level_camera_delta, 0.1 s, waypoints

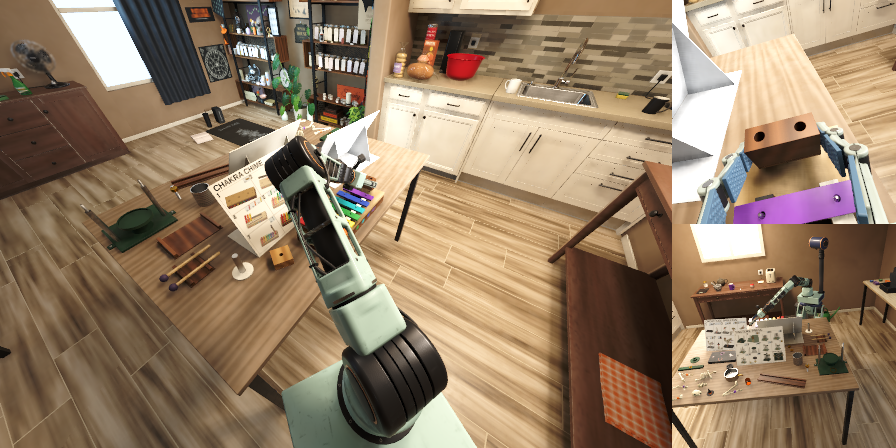R 130 584 847, 47 59 66, 82 0 -57, 83. Base. Camera 1493, 0 71 70, 100 0 0

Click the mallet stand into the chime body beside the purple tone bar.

R502502500499500500491 B500500500
